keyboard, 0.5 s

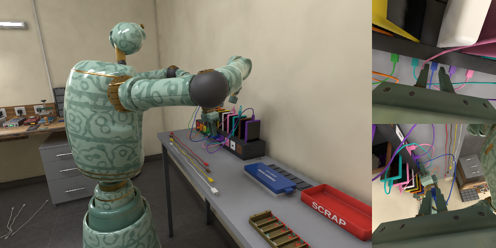R 130 150 901, -27 67 69, -93 0 -36, 11. L 130 340 1043, 17 98 6, 35 0 -93, 25. Base. Camera 406, -1 26 96, 100 4 0

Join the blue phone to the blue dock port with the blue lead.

R> x11 L> a79 r58 w8 i1 q8 x4
